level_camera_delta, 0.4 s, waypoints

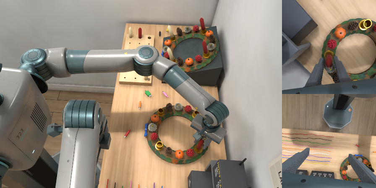R -129 714 259, 0 100 0, 14 0 99, 128. L 258 995 430, 0 100 0, -79 0 61, 33. Base. Camera 1091, 0 82 57, 100 1 0

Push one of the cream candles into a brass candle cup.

R499500500 L498435503500500500500 B500500500
